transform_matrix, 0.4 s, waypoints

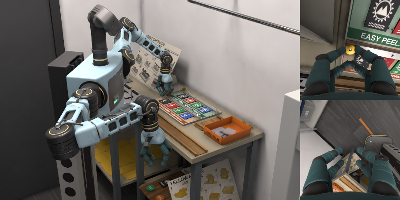R 364 -298 191, 17 0 -98, -98 0 -17, 30, tips 19 -23 131, 19 23 131, -19 23 131, -19 -23 131. L 198 602 30, -2 -3 -100, 83 -56 0, 16, tips 21 17 130, 19 -16 131, -19 -5 127, -19 5 127. Base. Camera 636 -1456 1018, -22 87 -44, 97 24 -2
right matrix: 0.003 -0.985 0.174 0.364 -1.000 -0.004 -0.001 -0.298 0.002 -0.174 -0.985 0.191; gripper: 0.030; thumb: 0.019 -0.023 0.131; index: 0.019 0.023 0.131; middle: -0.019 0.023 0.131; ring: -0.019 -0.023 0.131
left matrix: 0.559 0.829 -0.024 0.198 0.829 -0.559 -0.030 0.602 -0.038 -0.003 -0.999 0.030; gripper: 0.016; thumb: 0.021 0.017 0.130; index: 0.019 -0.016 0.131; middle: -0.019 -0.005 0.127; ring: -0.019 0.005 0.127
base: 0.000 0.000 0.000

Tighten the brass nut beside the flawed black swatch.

right matrix: 0.003 -0.985 0.174 0.364 -1.000 -0.003 0.001 -0.298 0.000 -0.174 -0.985 0.191; index: 0.019 0.024 0.131
left matrix: 0.501 0.865 -0.022 0.199 0.865 -0.501 -0.021 0.601 -0.029 -0.008 -1.000 0.030; gripper: 0.001; thumb: 0.018 -0.013 0.114; index: 0.021 0.027 0.100; middle: -0.019 0.023 0.105; ring: -0.019 -0.025 0.104
